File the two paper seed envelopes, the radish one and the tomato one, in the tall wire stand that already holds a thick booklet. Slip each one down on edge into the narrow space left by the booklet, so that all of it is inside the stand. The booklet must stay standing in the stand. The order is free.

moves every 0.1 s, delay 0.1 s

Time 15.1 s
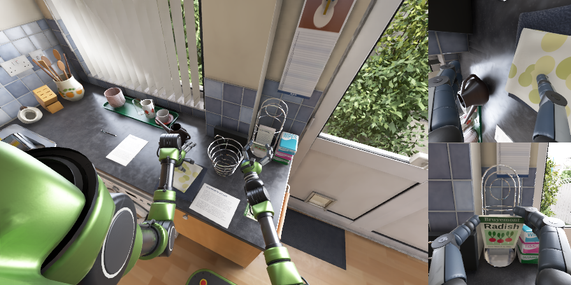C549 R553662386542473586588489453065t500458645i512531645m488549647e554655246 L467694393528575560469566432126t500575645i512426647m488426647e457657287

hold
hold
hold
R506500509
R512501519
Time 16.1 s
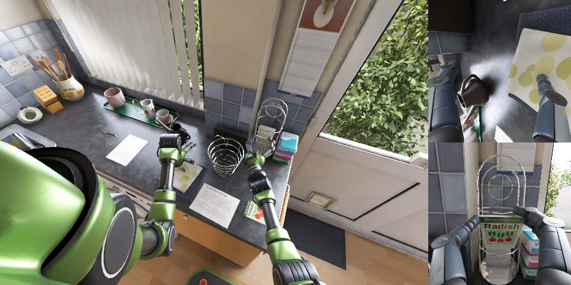C549 R560663399542472586588489453065t500458645i512531645m488549647e555649260 L467694393528575560469566432126t500575645i512426647m488426647e456657286

R508514514492500504500
R506515512488499506500
R506512512485499507500
R506507510486500506500
R506504508488501505500
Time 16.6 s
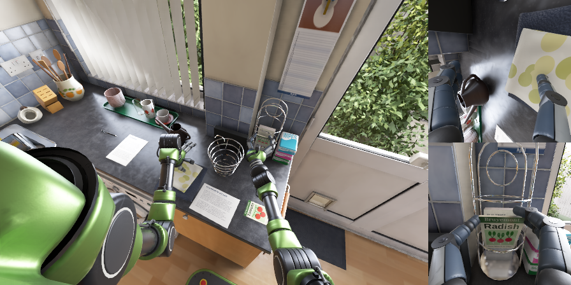C549 R563670406543490590589488456065t500458645i512531645m488549647e556647265 L467694393528575560469566432126t500575645i512426647m488426647e456657287

R505503506490500505500
R505503506491500505500
R504504505491500505500
R504505505491500505500
R503506505490500505500
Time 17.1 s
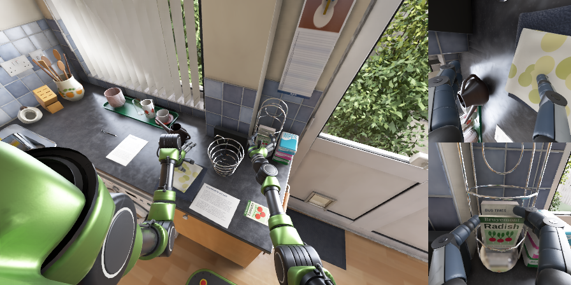C549 R565672409543505590590488458065t500458645i512531645m488549647e556646267 L467694393528575560469566432126t500575645i512426647m488426647e456657287

R504507505490500504500
R504510506489501505500
R505515506488501506500
R505518506488500506500
R505518505489500505500
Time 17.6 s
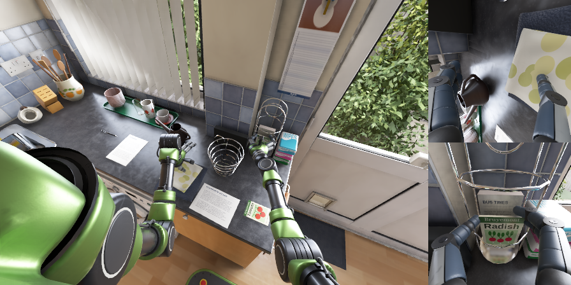C549 R567678412543523587590488459065t500458645i512531645m488549647e557643272 L467694393528575560469566432126t500575645i512426647m488426647e456657287

R503516503492500504500
R502512501495500503500
R501510500497500502500
R501507499498500501500
R500504499
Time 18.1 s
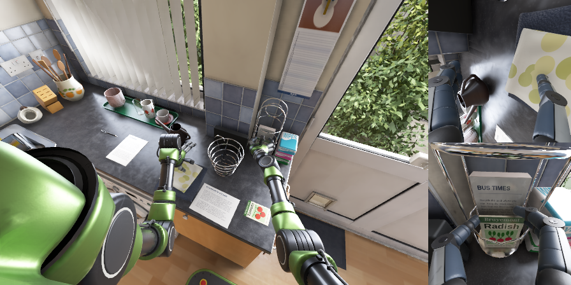C549 R567684413542532585591488460065t500458645i512531645m488549647e558640276 L467694393528575560469566432126t500575645i512426647m488426647e456657286

R500502498
R500500498
hold
hold
Rt500506500m500490500
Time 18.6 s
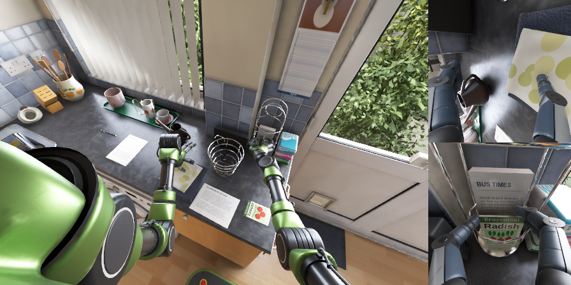C549 R567685414542533585591488460065t500458645i512531645m488549647e558639276 L467694393528575560469566432126t500575645i512426647m488426647e456657287

R501499498t500501500m500500501
Rt500499500i500502500m500502500
Rt500497500i500503500m500503500
R501499498t500496500i500505500m500503500
Rt500494500i500511501m500505500
